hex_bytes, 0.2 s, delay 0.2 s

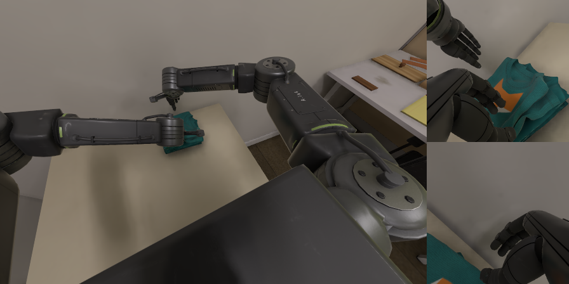R -181 457 486, 0 100 0, -44 0 90, 26, tips 13 20 105, 18 59 105, 3 59 105, -11 59 102, -23 61 91. L -124 461 327, -2 100 7, 25 7 -97, 27, tips 13 -19 105, 18 -59 105, 3 -59 105, -10 -59 102, -23 -61 92. Base. Camera 598, 0 84 54, 100 0 0

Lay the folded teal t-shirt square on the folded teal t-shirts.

7827907C98017FF7E35357FF77480080088E80080088F8018008678017FF88F8017A58467C57FC80381D4DB80089880080077C80180077C80180077180180C794801800800800
